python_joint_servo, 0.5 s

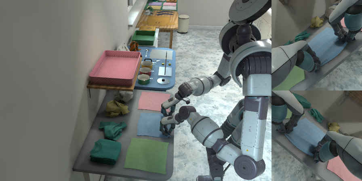R joints 9 30 -38 127 -3 -73 39, 435 -72 763, 1 0 -100, 98 18 1, 0, tips 23 48 154, 31 66 156, 5 61 154. L joints 9 35 -38 128 -1 -72 42, 430 100 762, 0 1 -100, -99 16 0, 0, tips 21 -47 154, 31 -62 155, 6 -63 154. Torso joints 536. Base. Camera 456 1285 1892, 13 -82 -56, -99 -15 -1
right.servo_j([0.157, 0.523, -0.664, 2.214, -0.053, -1.267, 0.675])
right.gripper.move(0.000)
right.move_thumb(0.023, 0.048, 0.154)
right.move_index(0.031, 0.066, 0.156)
right.move_middle(0.005, 0.061, 0.154)
left.servo_j([0.162, 0.609, -0.672, 2.232, -0.022, -1.250, 0.738])
left.gripper.move(0.000)
left.move_thumb(0.021, -0.047, 0.154)
left.move_index(0.031, -0.062, 0.155)
left.move_middle(0.006, -0.063, 0.154)
torso.move(0.536)
base.move(0.000, 0.000, 0.000)

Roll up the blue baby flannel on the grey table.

right.servo_j([0.236, 0.515, -0.652, 2.220, 0.091, -1.418, 0.646])
right.move_thumb(0.025, 0.083, 0.138)
right.move_index(0.028, 0.040, 0.144)
right.move_middle(0.006, 0.051, 0.149)
left.servo_j([0.231, 0.600, -0.653, 2.240, 0.124, -1.384, 0.699])
left.move_thumb(0.025, -0.082, 0.138)
left.move_index(0.028, -0.040, 0.145)
left.move_middle(0.007, -0.052, 0.149)
